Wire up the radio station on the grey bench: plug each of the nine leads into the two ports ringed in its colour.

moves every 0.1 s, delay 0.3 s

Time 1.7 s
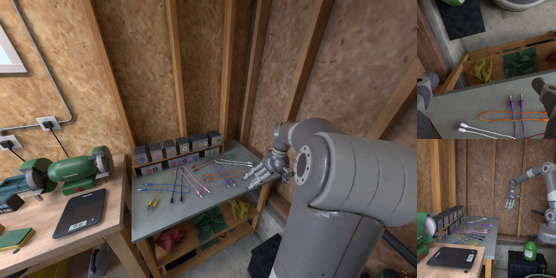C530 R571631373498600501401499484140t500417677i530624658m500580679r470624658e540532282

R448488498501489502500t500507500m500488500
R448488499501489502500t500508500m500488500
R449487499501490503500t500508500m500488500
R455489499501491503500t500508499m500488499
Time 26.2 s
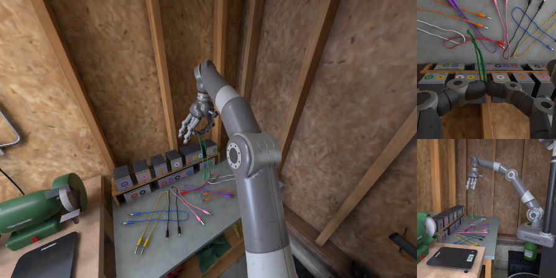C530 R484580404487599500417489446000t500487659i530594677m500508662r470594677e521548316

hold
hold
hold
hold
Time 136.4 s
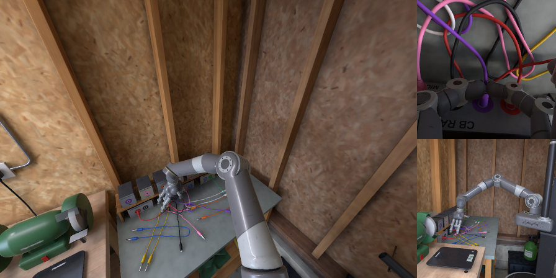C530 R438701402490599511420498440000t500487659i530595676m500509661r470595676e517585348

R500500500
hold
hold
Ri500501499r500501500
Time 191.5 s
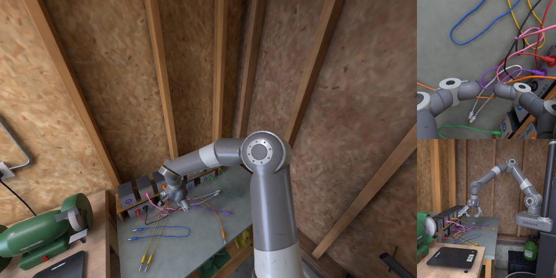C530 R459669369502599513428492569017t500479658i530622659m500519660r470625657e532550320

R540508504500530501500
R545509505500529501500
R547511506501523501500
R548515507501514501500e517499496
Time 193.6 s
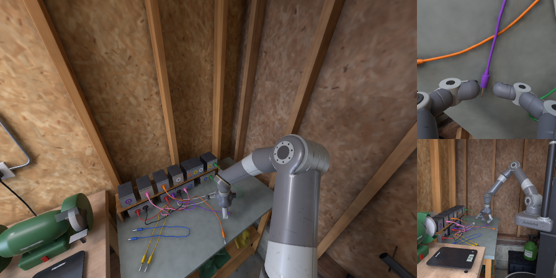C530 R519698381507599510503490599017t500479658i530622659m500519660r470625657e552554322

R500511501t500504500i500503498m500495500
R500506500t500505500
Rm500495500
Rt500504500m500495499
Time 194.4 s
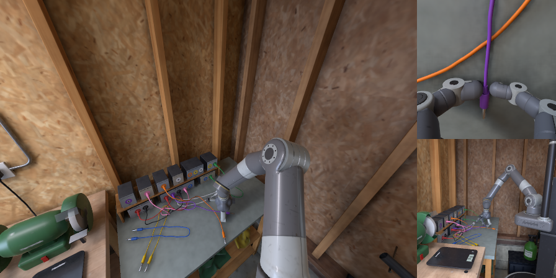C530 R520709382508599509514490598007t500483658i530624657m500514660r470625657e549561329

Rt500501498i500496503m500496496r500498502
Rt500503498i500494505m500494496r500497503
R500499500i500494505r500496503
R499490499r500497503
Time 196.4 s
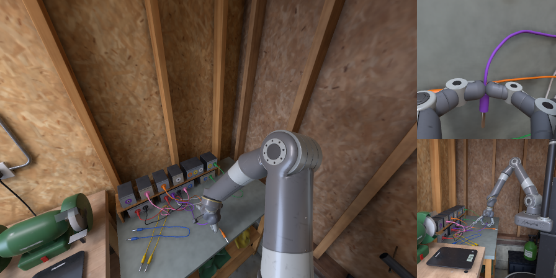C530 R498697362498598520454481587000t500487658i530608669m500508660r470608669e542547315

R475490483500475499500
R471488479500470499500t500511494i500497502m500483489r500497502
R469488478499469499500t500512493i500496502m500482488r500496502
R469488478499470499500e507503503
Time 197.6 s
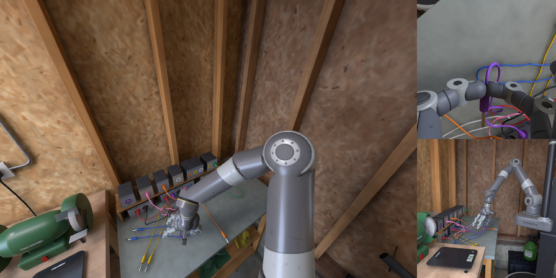C530 R464685342486599509401486499000t500487658i530597675m500508661r470597675e544549318

R462490498501470500500e485519522
R462490502502469500500e481520522
R462491507501469500500e478521520
R463492510501470500500e475521518
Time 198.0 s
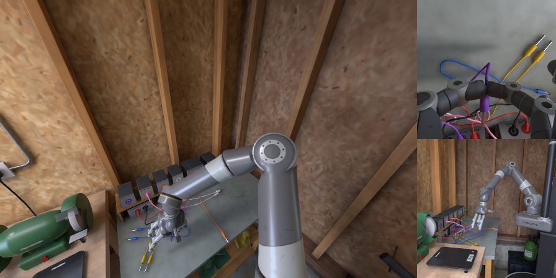C530 R448680338485599502412487454000t500487658i530595676m500508661r470595676e539556326

R465493514502470500500e474521516
R466494518502469500500e472521514
R467495522502469500500e472522513
R469496524502470501500e472521510
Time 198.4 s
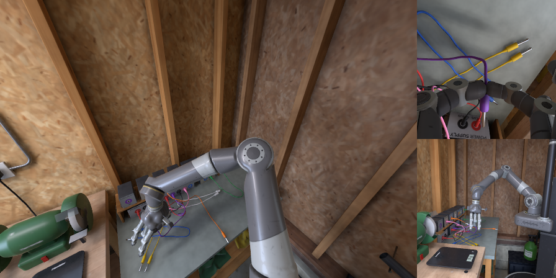C530 R431676340486599496443489418000t500487658i530595676m500508661r470595676e530565335

R472497525502471501500e472520508
R475497525503473501500e473518506
R481498520502479501500e478514503
R488499513501485500500e485510501
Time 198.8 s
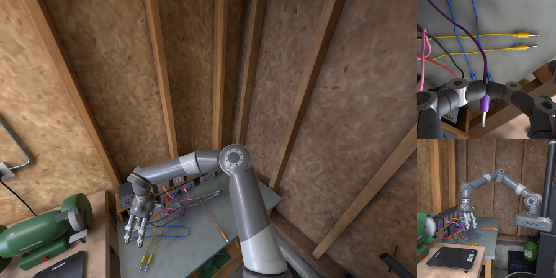C530 R416673349489599492487490401000t500487658i530595676m500508661r470595676e517575341

R494499506501492501500
R498500502
hold
R500499500501501500500
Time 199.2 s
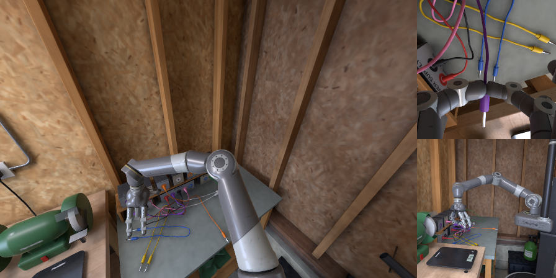C530 R408672358491599490521492403000t500487658i530595676m500508661r470595676e507582343

hold
hold
R498500498500508499500
R495500497501517498500
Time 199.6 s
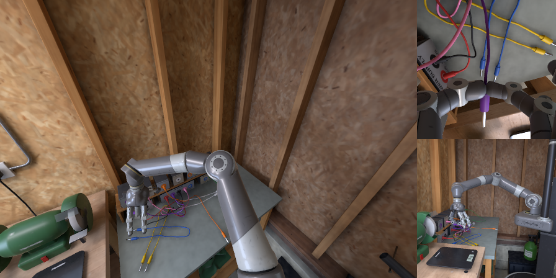C530 R407672359491599491522493403000t500487658i530595676m500508661r470595676e507582343

R492501497501523497500
R491501497501526497500
R490500497501528497500
R491500497501528497500e485499494
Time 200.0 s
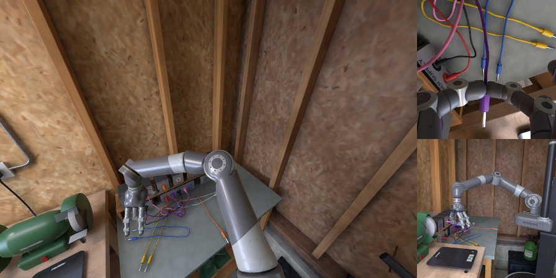C530 R406672358491599492513493401000t500487658i530595676m500508661r470595676e505581342

R491500497500528497500e485502496
R491501497499528497500
R490501497499528497500
R491501496499528497500
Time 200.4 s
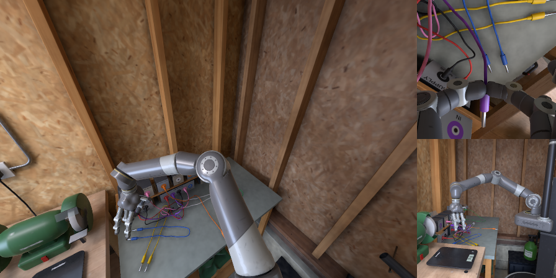C530 R402673357494600497467495406000t500487658i530595676m500508661r470595676e499579339

R492500497499525497500
R493500499499521498500
R492502504499513499500
R492504510
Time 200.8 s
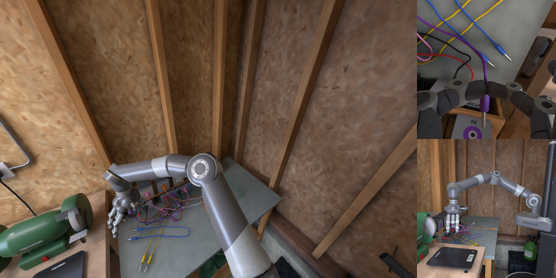C530 R398674355498600497430497429000t500487658i530595676m500508661r470595676e492580336

hold
R499500503
hold
R500500500
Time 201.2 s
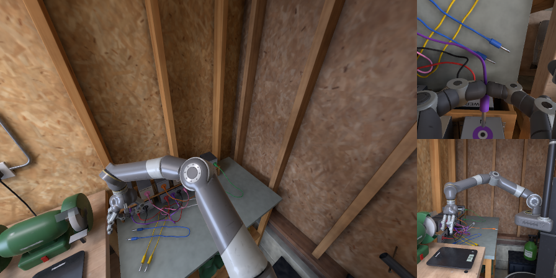C530 R394674357500600496416498445000t500487658i530595676m500508661r470595676e487583335

hold
R497500504500501500500t500511493m500482488r500499500
R494500509t500510494m500484490
R494502509t500509494
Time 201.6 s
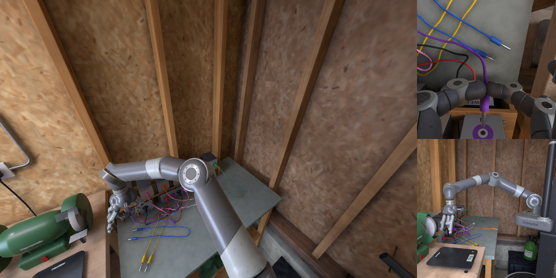C530 R394675358500600496417498445000t500487658i530595676m500508661r470595676e486583335

R496502506t500509495m500486491
R497502505501500500500m500486492
R497502504t500508495m500487492
R497500503502500501500
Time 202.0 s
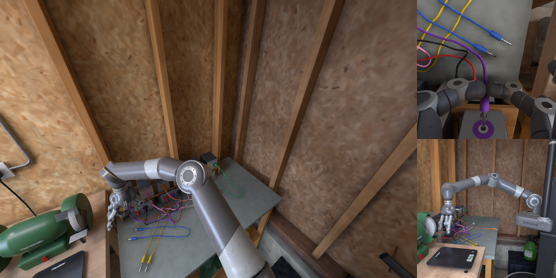C530 R392675360500600496416498446000t500487658i530595676m500508661r470594676e484585334

R499497502503500502500e505498502
R500495501504499503500
R500494501504498503500
R499493501504499502500
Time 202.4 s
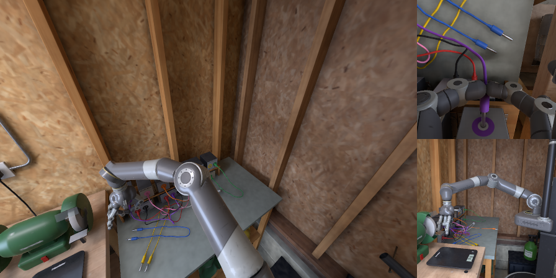C530 R390676362500600497416498446000t500487658i530595676m500508661r470594676e483586334

R499494502503499502500t500508495
R500497501502499502500
hold
hold
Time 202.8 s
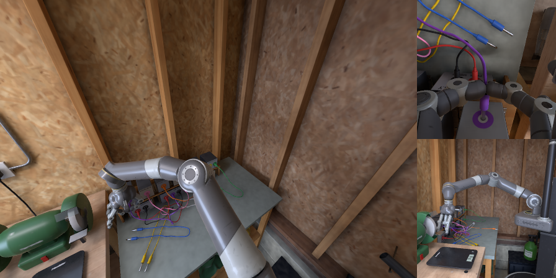C530 R390673363496600503417499444000t500487659i530595676m500508661r470594676e485583334

hold
R498499503503498502500
R497499505505497503500
R496499507505497503500
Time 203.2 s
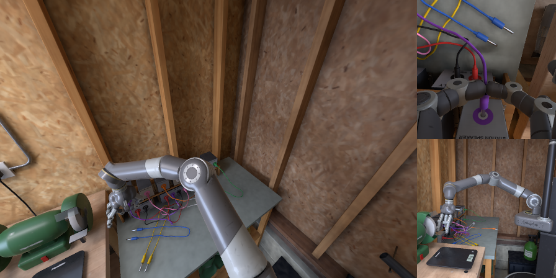C530 R390673363495600505417498444000t500487659i530595676m500508661r470594676e487582335

R495499509504498503500
R495499509
R493498512502499502500
R492499513
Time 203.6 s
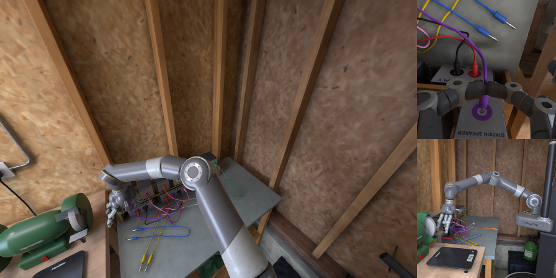C530 R389673365491599509419499441000t500487659i530595676m500508661r470594676e488581335

R494498511
R496498509
hold
R498500505
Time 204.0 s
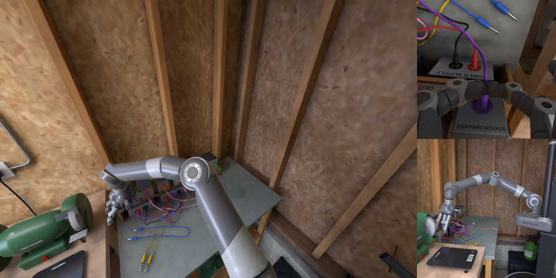C530 R387673368489599511420498440000t500487659i530595676m500508661r470594676e487582335

R500500503
R500501501
R501501500
hold
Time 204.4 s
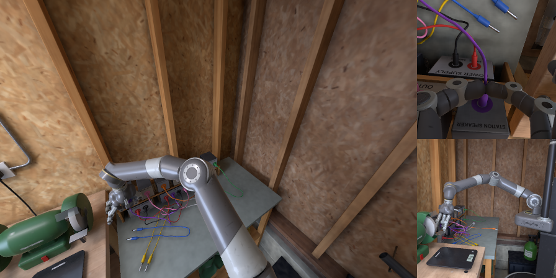C530 R387673368489599511420498440000t500486659i530595676m500508661r470594676e487582335

hold
hold
Rt500507495i500503499m500490494r500504499
Rt500502497i500513494m500498497r500512494
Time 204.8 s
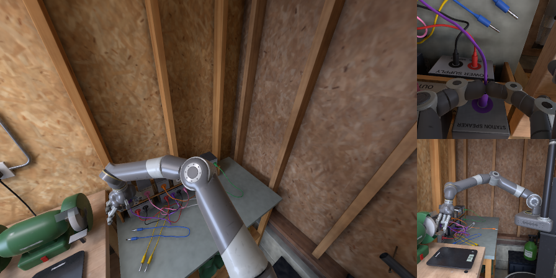C530 R387673368489599512420498440000t500486659i530595676m500508661r470594676e488581335

Rt500495498i500522487m500507499r500522488
Rt500493499i500521486m500510499r500521487
Rt500492499i500516489m500511500r500516489
Rt500495500i500511492m500506501r500512491
Rt500498500i500507495
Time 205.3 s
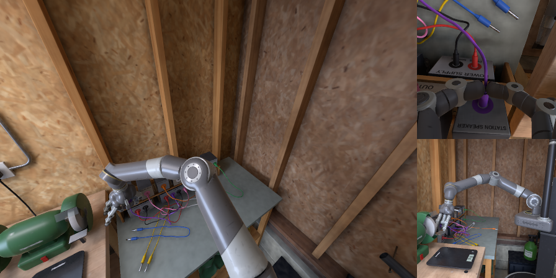C530 R387673368489599512420498440003t500485658i530610668m500511659r470609669e487582335

hold
R503495496
R506488490
R512484486499497499500
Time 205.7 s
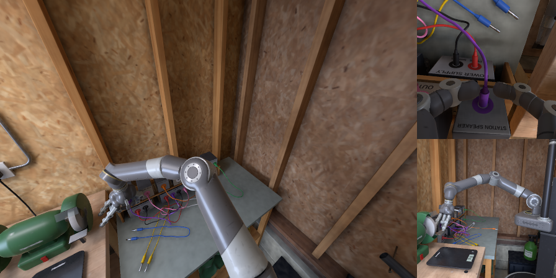C530 R387673368489599512420498440017t500479657i530624658m500519660r470624658e488582335

R518484485499492499500
R523494486499486499500e525488505
R528510486498479498500e526497511
R525527489497475497500e519507513
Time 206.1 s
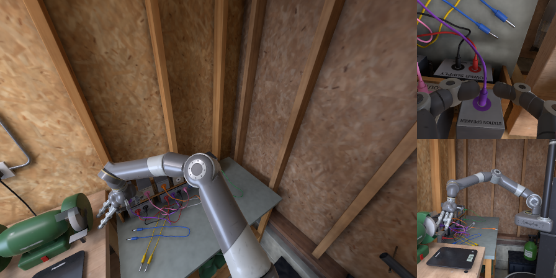C530 R391668363489599511422498437017t500479658i530625657m500519660r470624657e491577334

R516539493497475497500e508518514
R509544496498475497500e500525515
R505544498499476497500e495526513
R503537499499480498500e494523510
